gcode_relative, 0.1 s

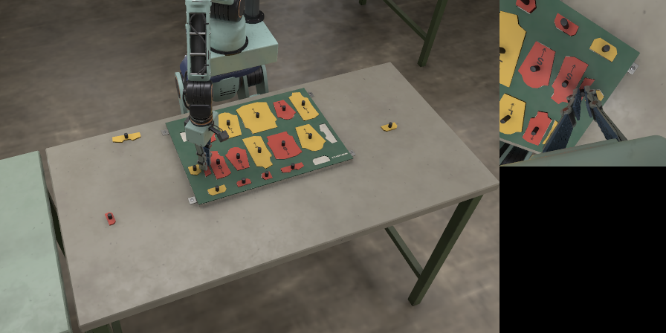R 415 -205 29, 0 0 -100, 70 -71 0, 11. Base. Camera 1440 -466 1222, -61 24 -76, 35 94 2

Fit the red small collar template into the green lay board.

G91 G1 X0.0 Y0.0 Z0.0 A0.0 B0.0 C0.0 S25.6
